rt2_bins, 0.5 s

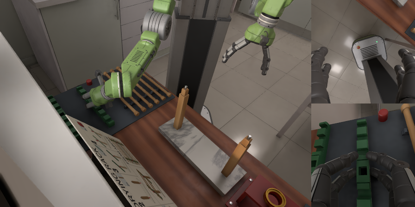R 350 -485 36, -41 -56 -72, -64 74 -21, 12, tips 19 -15 144, 18 13 144, -18 19 146, -18 -18 146. L 301 95 214, 6 -12 -99, -30 -95 10, 126, tips 18 74 147, 18 -74 147, -18 -74 147, -18 74 147. Base. Camera 947 -265 652, -69 4 -72, 0 100 5

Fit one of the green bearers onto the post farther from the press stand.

0 134 130 181 130 128 144 255 128 129 128 128 127 128 128 125 127 128 131 127 128 128 128 128 128 128 0 128 128 128 128 128 128 128 128 128 128 128 128 128 128 128
